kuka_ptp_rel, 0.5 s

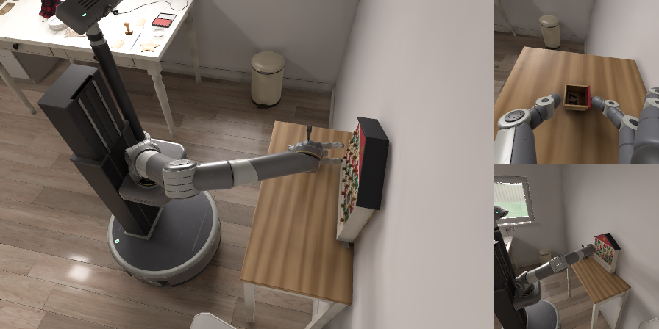R joints 41 54 72 85 -25 65 -5, 674 213 43, 3 72 -69, 100 3 8, 56, tips 0 -41 176, 30 123 159, 0 39 178, -30 124 157. Torso joints 463. Base. Camera 627 -616 1050, -14 56 -81, 97 24 -1

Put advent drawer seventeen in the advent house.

PTP_REL {A1 -0.91, A2 -17.42, A3 -5.42, A4 8.78, A5 4.66, A6 -11.95, A7 25.67}
GRIP(36.8)
SET_thumb({thumb_x 0.0, thumb_y 3.3, thumb_z 0.3})
SET_index({index_x 0.0, index_y 0.8, index_z -0.9})
SET_middle({middle_x 0.0, middle_y -1.9, middle_z 0.0})
SET_ring({ring_x 0.0, ring_y 0.1, ring_z -0.7})
